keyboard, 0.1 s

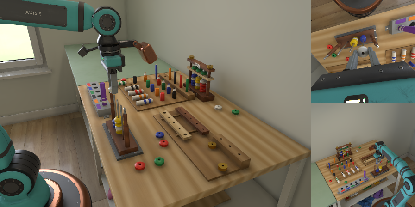R -151 312 743, 0 100 0, -39 0 92, 31. Base. Camera 1258, -1 45 89, 100 1 0

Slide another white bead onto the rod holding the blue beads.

> x10
